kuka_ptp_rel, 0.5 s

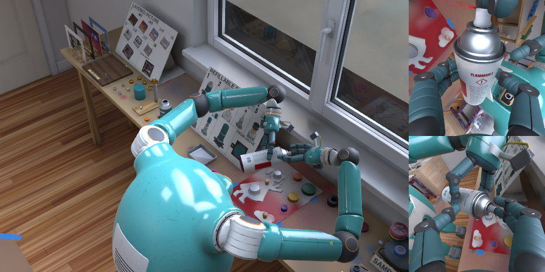R joints 67 44 -33 90 121 -75 49, 461 -7 301, -25 87 -42, 96 15 -24, 60, tips 0 -39 145, 12 38 146, -12 39 147. L joints 81 42 -47 80 124 -101 111, 418 48 269, -57 -48 -67, -39 -56 73, 59, tips 0 38 145, 12 -37 147, -12 -38 147. Torso joints 466. Base. Camera -557 -831 1562, 45 58 -68, 78 -62 -1

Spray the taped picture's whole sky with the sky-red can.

R: PTP_REL {A1 -3.07, A2 -2.23, A3 0.59, A4 5.03, A5 -2.32, A6 5.84, A7 -1.24}
R: GRIP(45.1)
R: SET_middle({middle_x 0.0, middle_y -1.2, middle_z -1.0})
L: PTP_REL {A1 -0.19, A2 5.17, A3 0.00, A4 7.77, A5 -1.44, A6 -0.62, A7 3.64}
L: GRIP(43.9)
